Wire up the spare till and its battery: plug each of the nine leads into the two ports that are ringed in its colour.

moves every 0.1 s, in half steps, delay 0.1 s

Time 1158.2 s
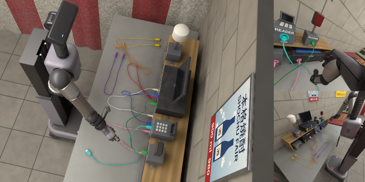C565 R500891359542590510553484417018t513519590i514561592m505537563r491534555e436793396

R438512483498458494500e481510464
R438512483497458492500e481514460
R436514477497452492500e488520449
R425526465496432491500e517540428
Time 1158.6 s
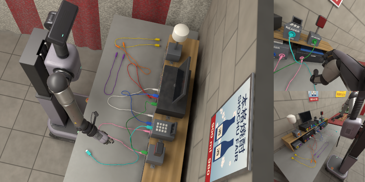C565 R490893356542589519572480433018t513519590i514561592m505537563r491534555e433795389

R412538450497412490500e550568406
R412568448502390496500e570604382
R424602454506372508500
R442630465506362522500
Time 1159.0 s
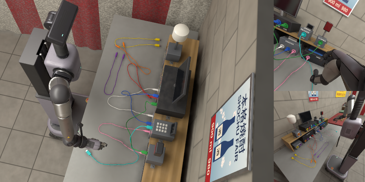C565 R479897349537587532590474465018t513519590i514561592m505537563r491534555e439803378

R457648472501358532500
R467654475494362536500
R472660478489372535500
R474648482488402528500
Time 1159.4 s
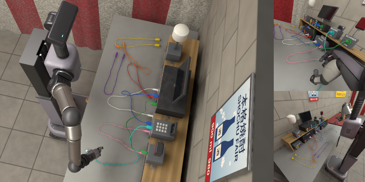C565 R471919345494588547592487537018t513519590i514561592m505537563r491534555e450828361

R477626485490438517500e537630486
R482588489e508586487
Re500546493
R493520498
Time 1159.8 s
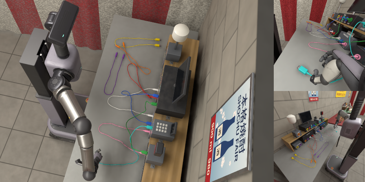C565 R466940342465587534569500572018t513519590i514561592m505537563r491534555e458850358

hold
hold
R500500503500500500500
hold
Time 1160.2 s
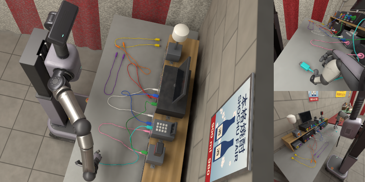C565 R465942341465588532568500573018t513519590i514561592m505537563r491534555e458852358

R500498503
hold
R493508508500502500500
R485524516500504500500
R474544526500506500500
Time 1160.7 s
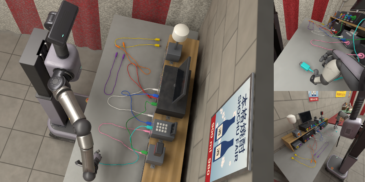C565 R465944342465588533569500573018t513519590i514561592m505537563r491534555e458852358

R468556531500506500500
R471560528500506500500
R478554521
R488540514
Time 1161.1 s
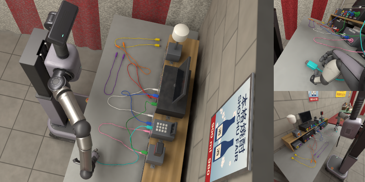C565 R461952346466588534571500571018t513519590i514561592m505537563r491534555e457857357

R495522506500500500500
hold
Ri500499500
Rt501505500i501495500
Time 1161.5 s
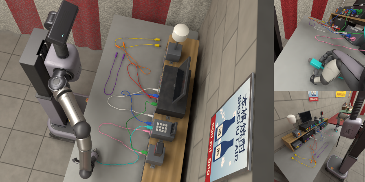C565 R460955347466588534571500571018t514518590i514560591m505537563r491534555e457859357

hold
hold
Ri500496501
Ri500496501
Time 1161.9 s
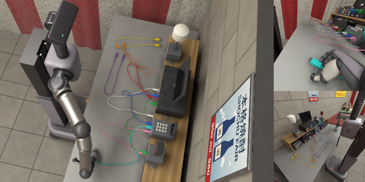C565 R460955347466588534571500571012t515522590i515556591m505537563r491534555e457859357

Rt499502501i500496501
Rt499503500i500495500
Ri500495500
R498502501t500499500i500499500
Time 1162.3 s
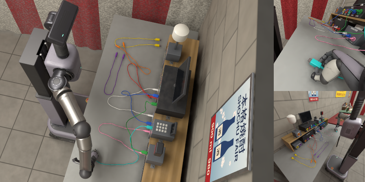C565 R460955347466588534571500571007t515524590i515551592m505537563r491534555e457859357

Rt500504499i501496498m500500499
Rt500508497i501492496m500500497r500500498
Rt501510496i502490495
Rm500500497r500500497
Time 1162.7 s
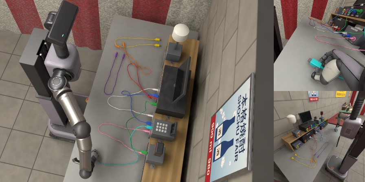C565 R460955347466588534571500571006t515525590i515551591m505537560r491534553e457860357

Rm500500497
Rt500510496r500500498
Rm500500497r500500498
hold
Rm500500497r500500498
hold
R498486501t501517491i503484490m500500498r500501498e494486495
R500464503t503525485i505477483
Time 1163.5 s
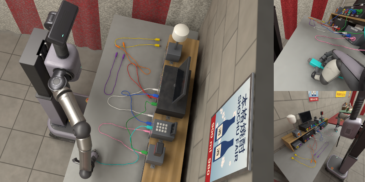C565 R460955347466588534571500571006t515525590i516551591m505537555r491534550e457860357

R505440511502508499500t503524485i505478483m500501499
R515424524504522495500t502521488i504480486m500501498r500501498
R532422551506548488500t501517491i503484490
R552426581510576480500t500513493i502487492m500500498
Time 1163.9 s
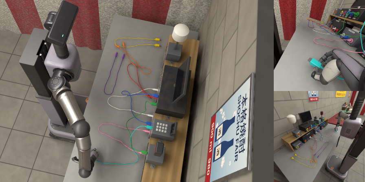C565 R461947348469588537575498566006t516526591i515550592m505538553r491535547e456848357

R568430607512598476500i502487492m500500499r500501499e438386500
R578432621511610475500
R579434625507610480500
R574438622504604485500
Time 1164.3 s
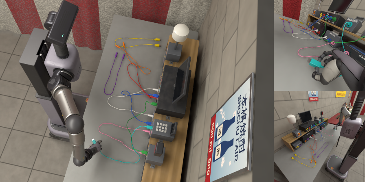C565 R474936364504588548596484521006t514526590i517551592m505538552r491536546e446831358

R574440615504594492500t503513494m500500501e417450498
R589444591504586499500t503516492i502484489r500500501e443470500
R608446570505580504500t503518490i503482487e486480508
R620448563506576508500t503522487i504479484e550478531
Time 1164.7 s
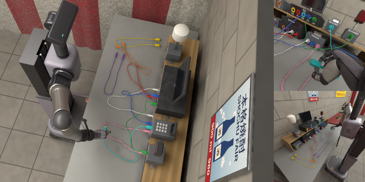C565 R486928378530586541595478476006t515526590i516551592m505538552r491536546e437825358

R627452576505570511500t504524485i505477482e604470561
R627456593506568515500t504526482i505475479
R607456620509568516500
R576452648512572513500t503527481i506476480
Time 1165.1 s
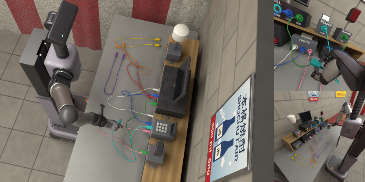C565 R509919389541587528577484438006t516525591i515550592m505538553r491536547e455818370

R539448665515578514500
R505444662515584514500
R494440651517590513500
R514438641514594509500t501525483
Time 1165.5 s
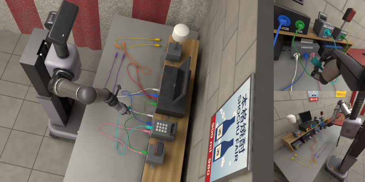C565 R518912409544588519551493414004t517527590i515550592m505538553r491536547e467812389

R546440637513596508500
R574446632512590506500
R592454619509578506500t501523485i506476478
R601470587508556504500
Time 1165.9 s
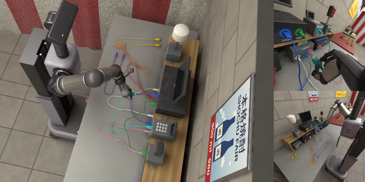C565 R524902429547588501503500400004t517528589i515550592m505538553r491536547e475812409

R603484553505534504500
R598496525
R581500510
R555500504500502497500
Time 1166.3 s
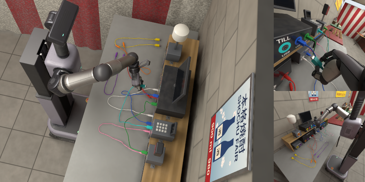C565 R540899440543590492478502402004t516528589i515550592m505538553r491536547e482821420

hold
Rt502523486i506476479
R502498499t502519490i505479483m500500499r500500499
Rt501515493i504482487m500500498r500501498
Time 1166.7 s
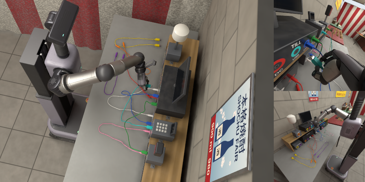C565 R547899440544589492477502403004t516528589i515550592m505538553r491536547e484825423

Rt500510496i503485490
Rt500510496i503486491m500500499
Ri503487491m500500501r500500501
hold
